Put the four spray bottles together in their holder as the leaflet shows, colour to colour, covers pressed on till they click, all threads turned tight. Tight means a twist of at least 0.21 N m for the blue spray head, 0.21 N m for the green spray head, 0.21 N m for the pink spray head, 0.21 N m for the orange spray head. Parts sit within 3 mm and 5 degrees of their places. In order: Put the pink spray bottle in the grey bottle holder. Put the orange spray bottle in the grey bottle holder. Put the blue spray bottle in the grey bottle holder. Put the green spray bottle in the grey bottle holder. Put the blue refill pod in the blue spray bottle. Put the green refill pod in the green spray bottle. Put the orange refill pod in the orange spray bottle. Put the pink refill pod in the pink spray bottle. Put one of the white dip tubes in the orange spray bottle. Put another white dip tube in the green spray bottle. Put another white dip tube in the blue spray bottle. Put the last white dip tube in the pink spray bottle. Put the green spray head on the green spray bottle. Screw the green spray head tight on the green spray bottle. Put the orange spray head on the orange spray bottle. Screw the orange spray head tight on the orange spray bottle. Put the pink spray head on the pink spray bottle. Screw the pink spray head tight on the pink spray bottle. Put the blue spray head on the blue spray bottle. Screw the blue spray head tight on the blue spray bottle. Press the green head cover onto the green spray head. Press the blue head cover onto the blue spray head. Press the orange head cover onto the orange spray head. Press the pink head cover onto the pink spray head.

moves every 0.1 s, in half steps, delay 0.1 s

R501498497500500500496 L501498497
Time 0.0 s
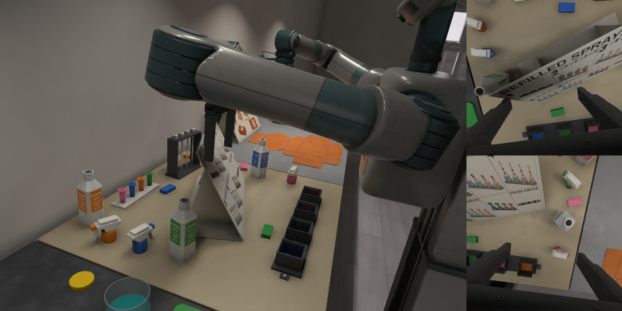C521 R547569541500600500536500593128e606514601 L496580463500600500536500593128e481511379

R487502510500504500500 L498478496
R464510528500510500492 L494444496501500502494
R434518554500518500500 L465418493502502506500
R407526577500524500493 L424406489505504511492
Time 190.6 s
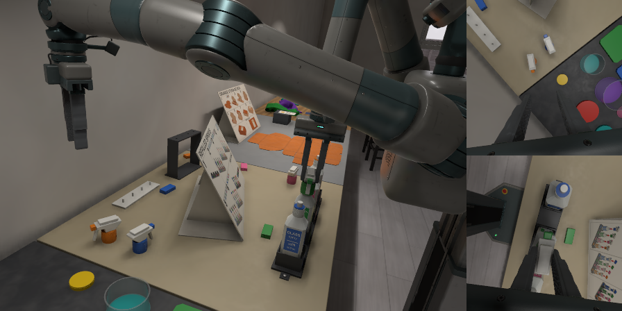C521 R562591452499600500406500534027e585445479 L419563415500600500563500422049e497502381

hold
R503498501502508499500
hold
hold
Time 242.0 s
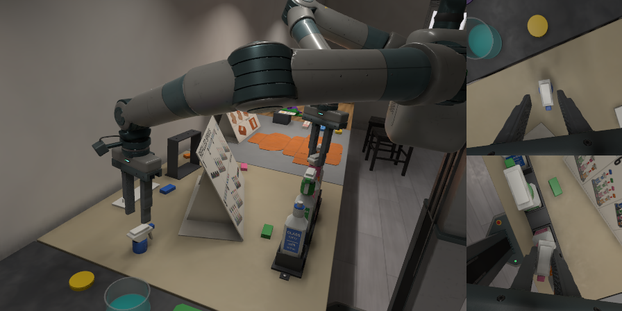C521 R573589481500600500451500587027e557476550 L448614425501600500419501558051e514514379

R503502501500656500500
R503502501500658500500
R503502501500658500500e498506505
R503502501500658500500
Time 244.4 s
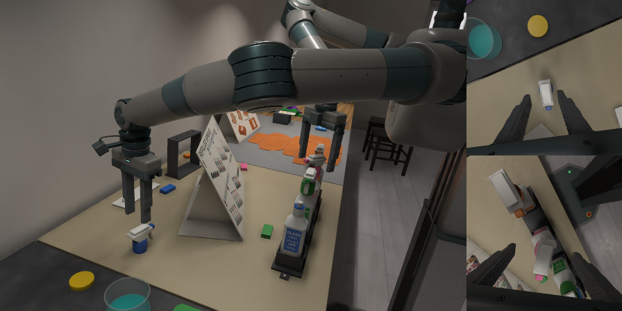C521 R573590481501600500567500426111e556478551 L448614425501600500419501558051e514514379

R504498500500346500500
R503498501500344500500e500500496
R503500501498342501500
R503498501498342501500e502498499
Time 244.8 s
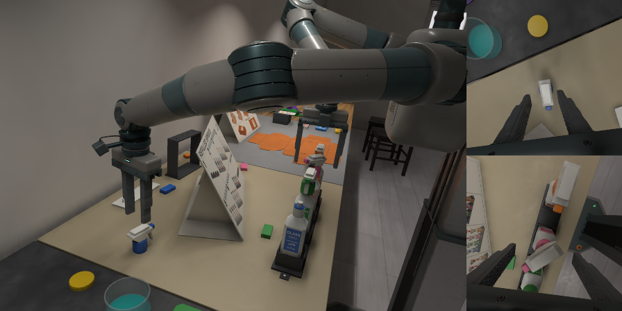C521 R573590481500600501600500498111e556477550 L448613425501600500419501558051e514514379

R503498501500342500500
R503498501500342500500
R504498500500342500500e501498497
R504500500500342500500
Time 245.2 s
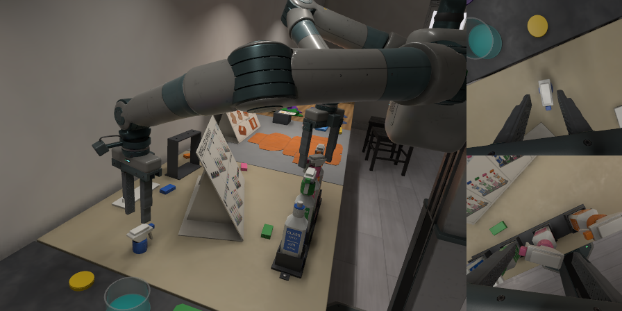C521 R573589481500600500568500573111e556477550 L448613425501600500419501558051e514514379

R503498501500342500475
R503498501500354500500e501498502
R503498501500374500460
R503498501500408500460
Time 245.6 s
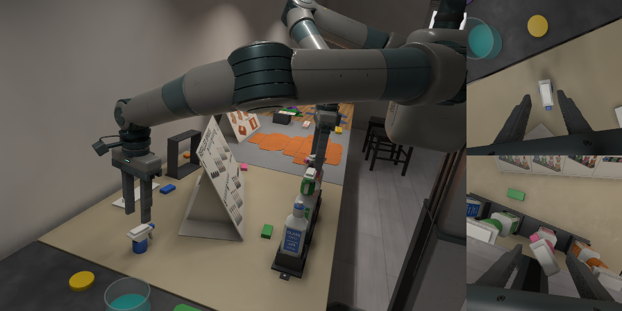C521 R573589481500600500497500600062e556476550 L448614425501600500419501558051e514514379

R503500501500444500460
R503500501500474500460
R503500501500490500490
R504500500500498500490
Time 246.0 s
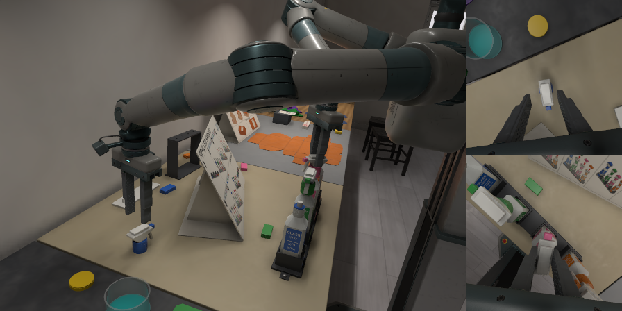C521 R573589481500600500473500596027e556476550 L448613425501600500419501558051e514514379

R504500500500500500490
R504500500500518500500
R504500500500546500500e499502503
R503500501498584501500
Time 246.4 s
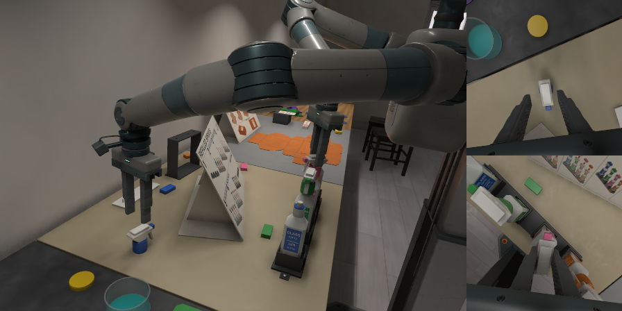C521 R573589481500600501480499598027e556476550 L448614425501600500419501558051e514514379

R503500501498618501500e501500506
R503500501498640501500
R503500501500652500500
R504500500500656500500e498506505
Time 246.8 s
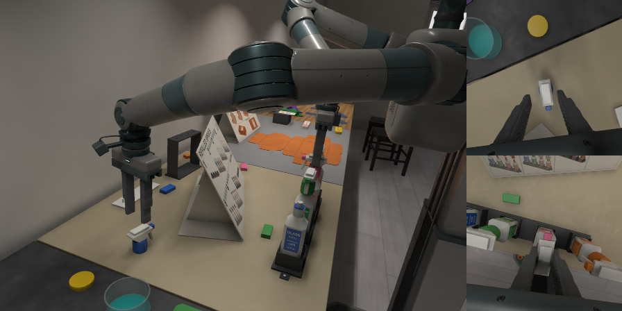C521 R573589481500600501544499590027e556476550 L448614425501600500419501558051e514514379

R504500500500658500500
R504500500498658501500
R504500500498658501500e501504506
R504500500498658501500
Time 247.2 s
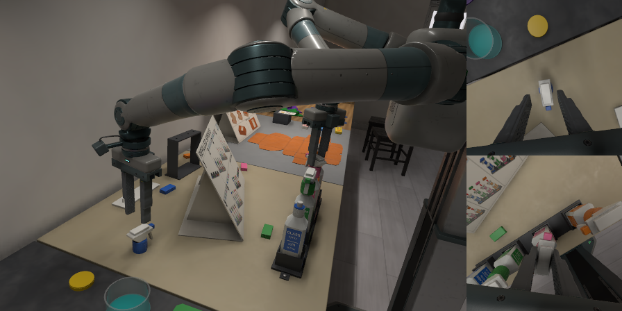C521 R573590481500600501596500528027e556477550 L448614425501600500419501558051e514514379

R504500500498658501500
R504500500498658501500e499508509
R503500501498658501500
R502500499498656501500e499506509
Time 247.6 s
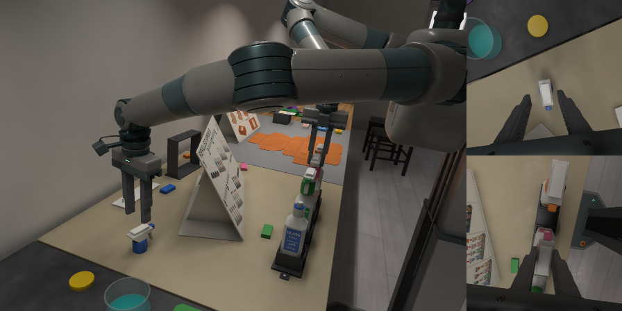C521 R573590481500600501585500448027e556477550 L448614425501600500419501558051e514514379

R502500499498640501500
R502500499498616501500
R502500499498578501500
hold
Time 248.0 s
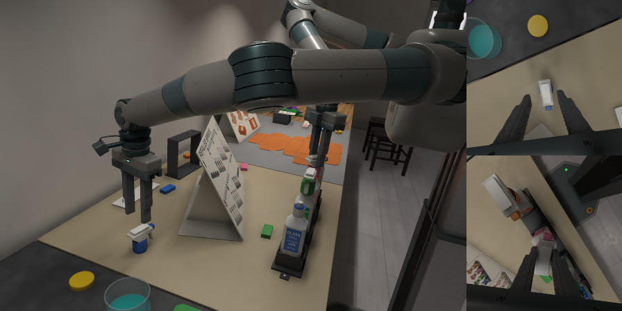C521 R573590481500600501535501406027e556478551 L448613425501600500419501558051e514514379

hold
hold
hold
hold
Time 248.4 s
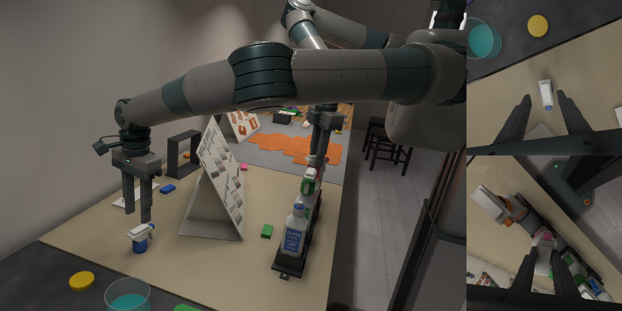C521 R573590481500600501528501404027e556478551 L448613425501600500419501558051e514514379

R503500501498500501535
hold
hold
hold
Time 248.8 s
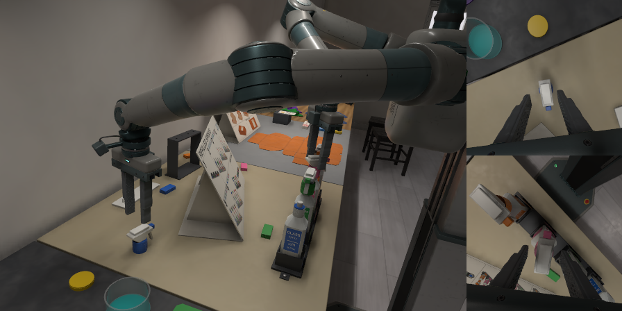C521 R573590481500600500528500404062e556479551 L448614425501600500419501558051e514514379

R504498500500496500540
R504498500500472500540e500496500
R504498500500440500519
R503498501500402500500
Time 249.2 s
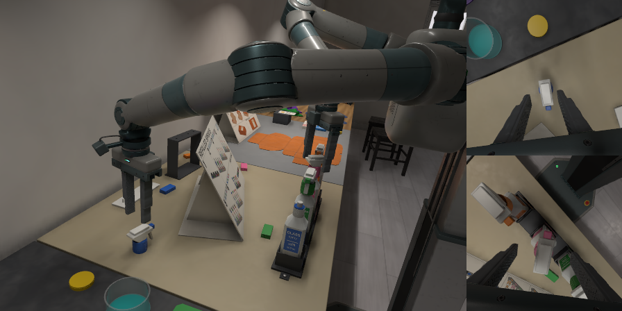C521 R573590481500600500538500408111e556478551 L448613425501600500419501558051e514514379

R503500501500374500500e500498500
R503500501500356500500
R503498501500346500500e501496497
R503498501500342500500
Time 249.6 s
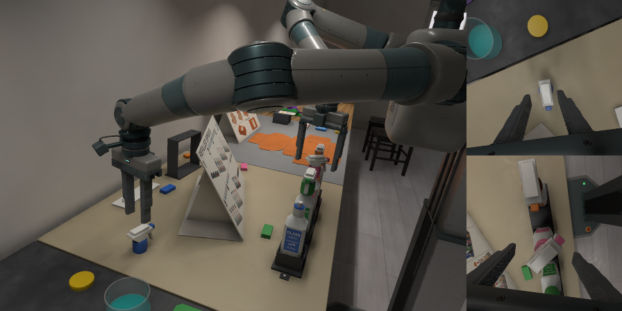C521 R573590481500600500589500454111e556478551 L448614425501600500419501558051e514514379

R503498501500342500500e501496497
R503498501500342500500
R503498501500342500500e501496497
R503498501500342500500
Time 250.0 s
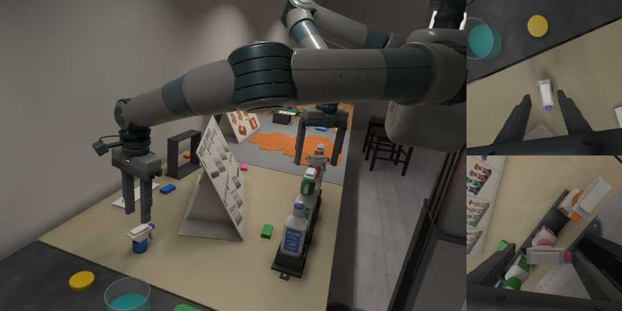C521 R573590481500600501594500535111e556477550 L448613425501600500419501558051e514514379

R503500503500342500500e501498502
R503500503500342500500
R503500501500342500500
R503498501500352500475e501500502
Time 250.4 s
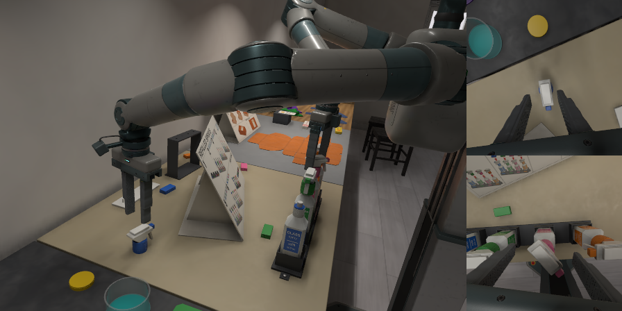C521 R573590481500600500537500593111e556477550 L448614425501600500419501558051e514514379

R503498501500370500500
R503498501500400500460
R504498500500438500460
R504498500500468500460
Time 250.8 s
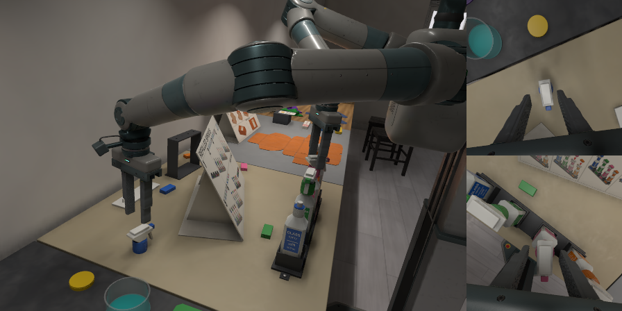C521 R573590481500600500478500597046e556476550 L448614425501600500419501558051e514514379

R503498501500488500460
R503500501500496500490
R503500501500500500490
R503500501500514500490
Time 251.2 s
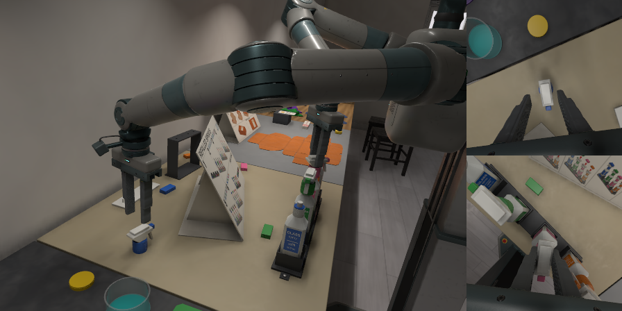C521 R573590481500600500472500596027e556477550 L448614425501600500419501558051e514514379

R503500501500542500500e500498500
R503500501500576500500
R503500501500610500500
R504500500500634500500e499504503
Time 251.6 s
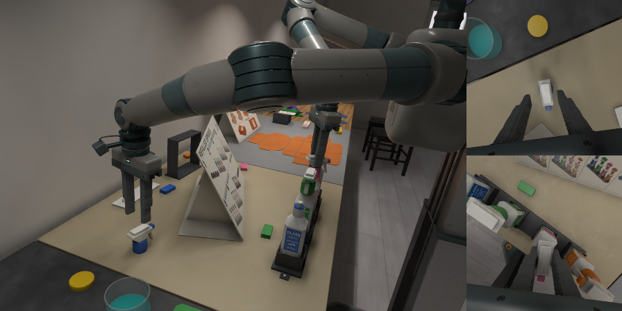C521 R573590481500600500503500600027e556476550 L448613425501600500419501558051e514514379

R504500500500648500500
R504500500500656500500
R504500500500658500500e499506503
R504500500500658500500
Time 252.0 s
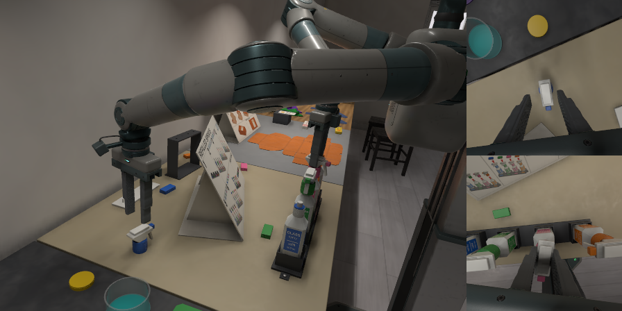C521 R573590481500600501574500568027e556477550 L448614425501600500419501558051e514514379

R504500500498658501500
R504500500498658501500e499508509
R504500500498660501500
R503500501497660499500e500506511
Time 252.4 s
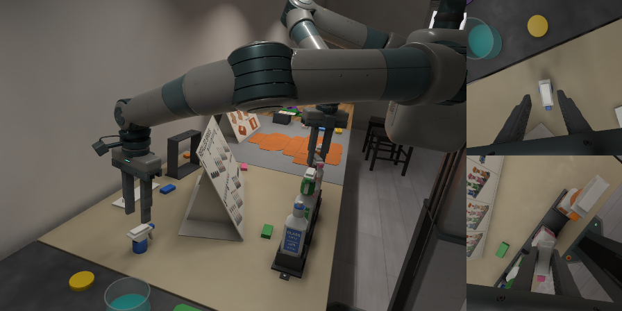C521 R573590481500600501600500491027e556477550 L448614425501600500419501558051e514514379

R503500501497660499500
R503500501498658501500
R504500498498642501500e499506509
R504500498498620501535
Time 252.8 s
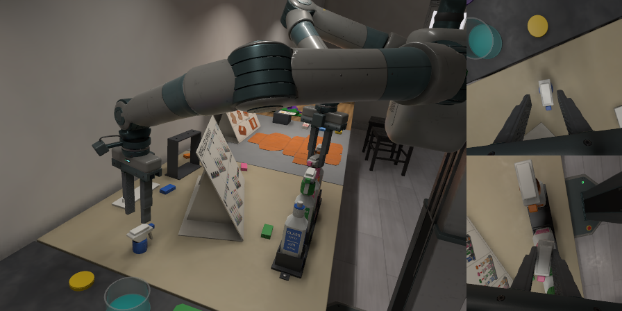C521 R573590481501600501561500420027e556478551 L448613425501600500419501558051e514514379

R504500498498584501500
R503500501498550501500
R503498501
R503498503498506501540
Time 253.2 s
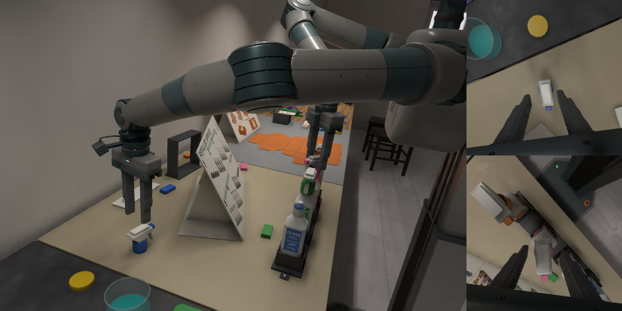C521 R573590481501600500528500404062e556479551 L448614425501600500419501558051e514514379

R503498501500478500540
R503498501500446500519
R503498501500408500500e501498497
R503498501500378500500
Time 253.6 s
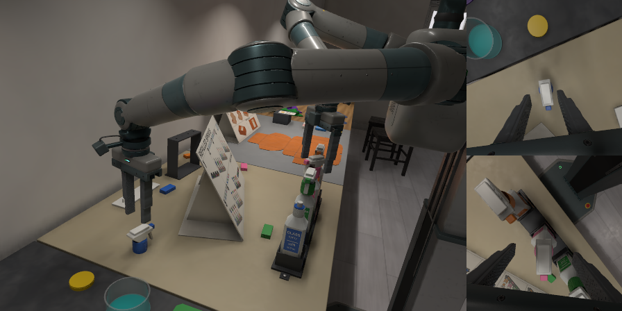C521 R573590481501600500547500412111e556479551 L448613425501600500419501558051e514514379

R503500501500358500500
R504500500500348500500e499498498
R503500501500344500500
R503498503500342500500e501494497
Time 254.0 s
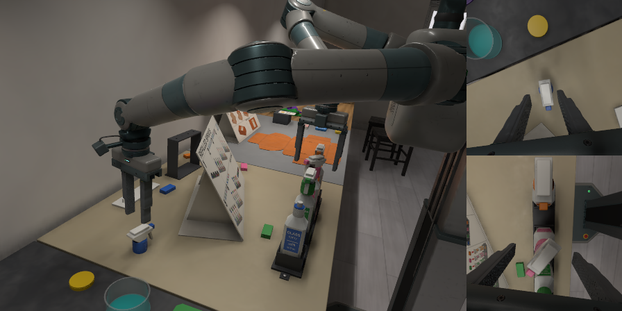C521 R573590481501600500595500469111e556478550 L448613425501600500419501558051e514514379

R503498503500342500500
R503498501500342500500e501496497
R503498501500342500500
R503498501500342500500e502496499
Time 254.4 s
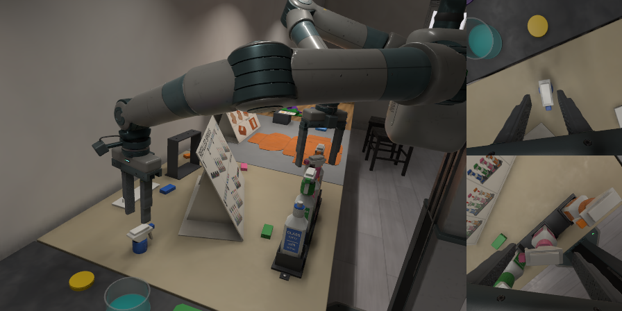C521 R573590481500600501586500550111e556477550 L448614425501600500419501558051e514514379

R503498501500342500500
R503498501500342500500e502496499
R504498500500348500475
R503498501500366500500
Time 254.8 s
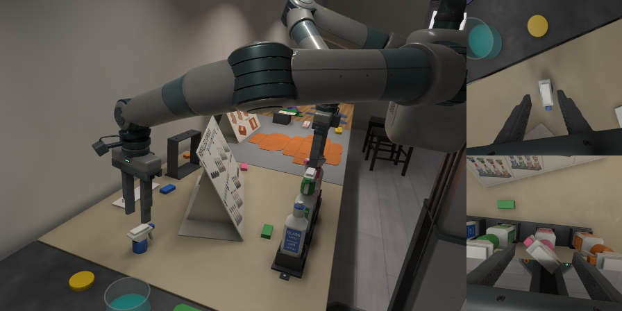C521 R573590481500600500521500598103e556476550 L448614425501600500419501558051e514514379

R503500501500392500460e500500500
R503500501500430500460
R503500501500464500460
R503498501500486500460
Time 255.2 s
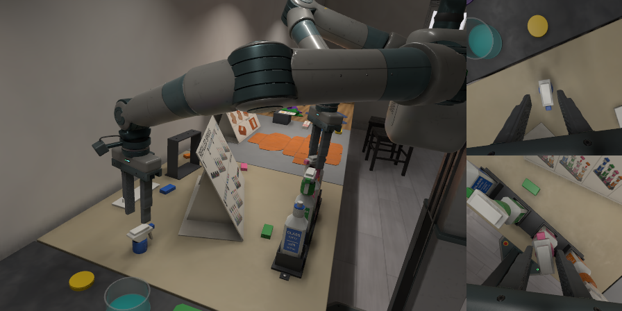C521 R573590481500600500475500597028e556476550 L448614425501600500419501558051e514514379

R504498500500496500490
R504498500500498500490
R504498500500500500490
hold
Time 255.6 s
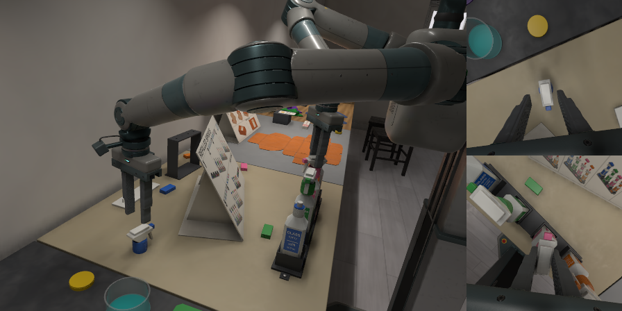C521 R573590481500600501473499596027e556476549 L448614425501600500419501558051e514514379

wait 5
R505498502
hold
hold
R505498502500528500500
R505498502500560500500
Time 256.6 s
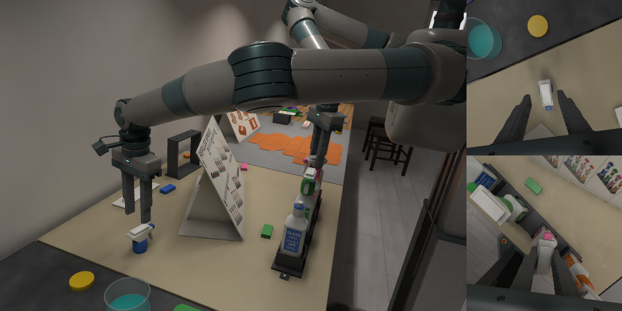C521 R573590481499600500473499596027e556476549 L448614425501600500419501558051e514514379

R503498503500600500500e499506507
R503498503499628498500
R503500503497646499500e501508506
R504500500500654500500
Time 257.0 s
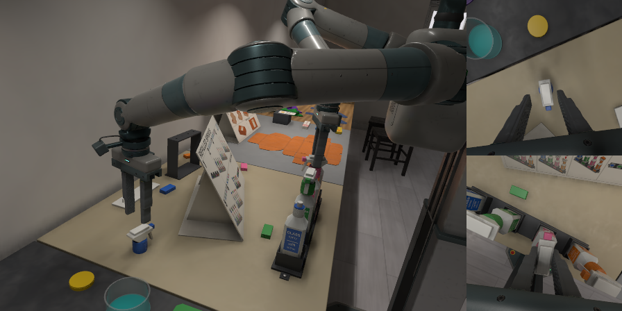C521 R573590481500600501523500597027e556477550 L448614425501600500419501558051e514514379

R504500500500656500500
R504498500500658500500e499508507
R504498500497658499500
R504498500497658499500e501504508
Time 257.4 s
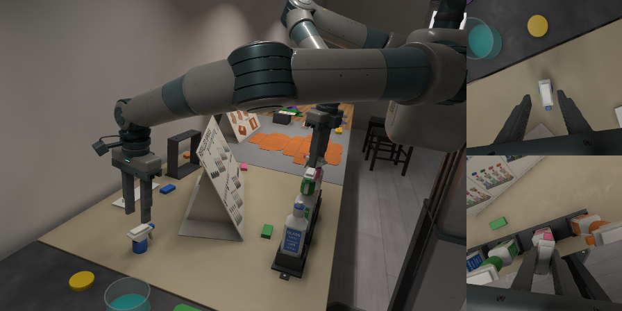C521 R573590481500600501587500549027e556478550 L448614425501600500419501558051e514514379

R504500500497658499500
R504500500498658501500
R504500500500660500500e498508510
R504498500500660500500
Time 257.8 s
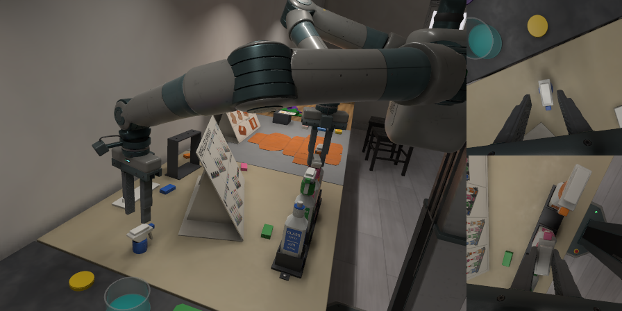C521 R573590481500600501595500468027e556478551 L448613425501600500419501558051e514514379

R504498500497650499500e501506508
R504498500498632501500
R504498500498600501535
R504498500497562499500
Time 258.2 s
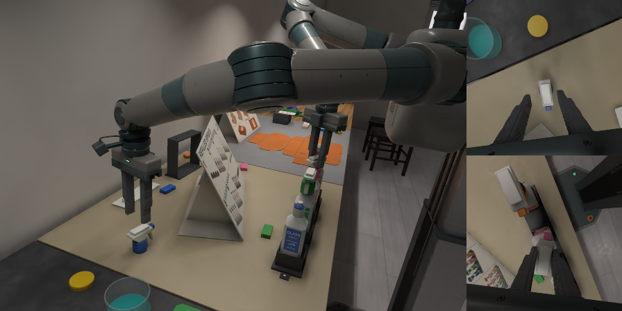C521 R573591481500600500546500411028e556479551 L448614425501600500419501558051e514514379

R503500501499532498500
hold
R503500501500490500540
R503498501500460500540
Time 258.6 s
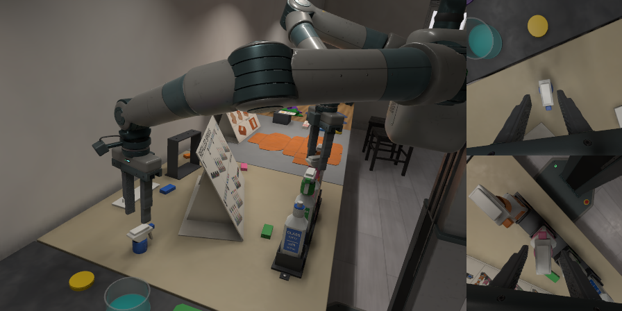C521 R573591481501600500527500404076e556479552 L448613425501600500419501558051e514514379

R503498501500424500519e500496500
R503498501500390500500
R503498503500364500500
R503500503500350500500e501496497
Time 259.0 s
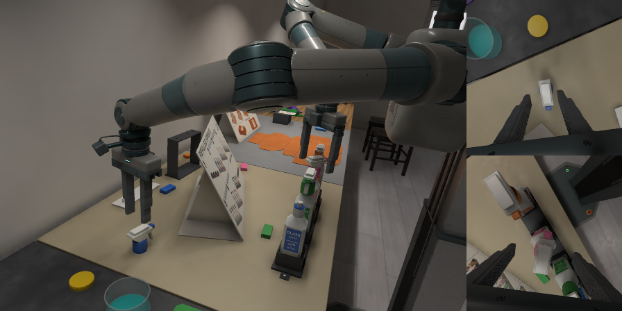C521 R573590481501600500562500422111e556479551 L448613425501600500419501558051e514514379

R503500503500344500500
R503498501500344500500e502490495
R504498500500342500500
R503498501500342500500
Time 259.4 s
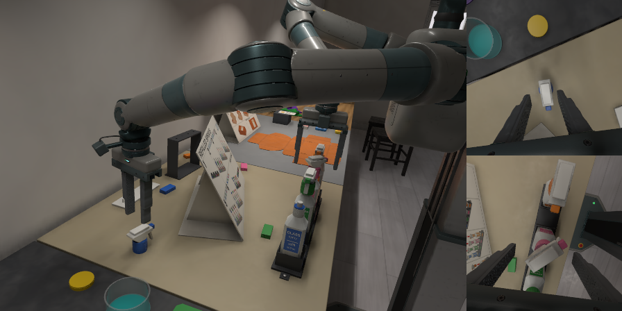C521 R573591481501600501600500492111e556478550 L448614425501600500419501558051e514514379

R503498501500342500500e501496497
R503498501500342500500
R503498501500342500500e502494499
R503498501500342500500
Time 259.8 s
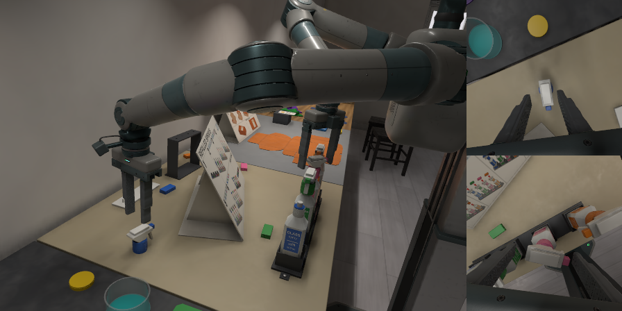C521 R573590481500600501573500569111e556477550 L448613425501600500419501558051e514514379

R503498501500344500475e502496499
R503498501500358500500
R503500501500378500460
R503500501500416500460
